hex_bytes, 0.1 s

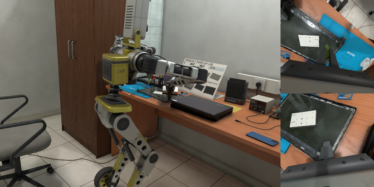R 245 548 1726, 7 78 63, 99 2 -13, 0. L 90 424 1878, -2 100 2, -89 -2 46, 10. Base. Camera 1320, 1 29 96, 100 -4 0

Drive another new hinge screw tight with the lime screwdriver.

800800800800800800FFF7E287180B7FF800554FF8800800800
